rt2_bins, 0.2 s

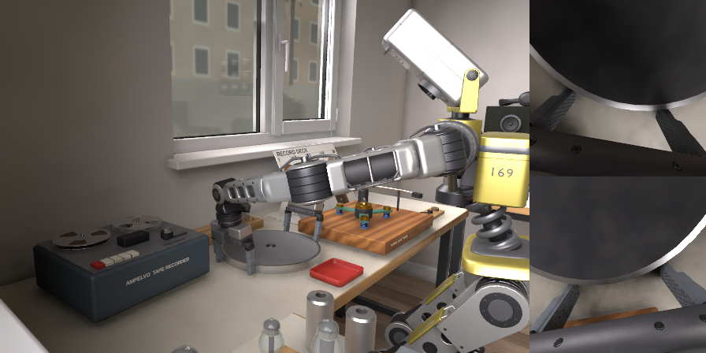R 479 9 735, 3 19 -98, 99 -16 0, 110. L 529 313 735, -2 -14 -99, -99 16 0, 110. Base. Camera -63 1137 1172, 51 -84 -19, -85 -52 1

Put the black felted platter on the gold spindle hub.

0 129 134 128 128 128 130 0 127 122 128 128 128 125 0 128 128 128
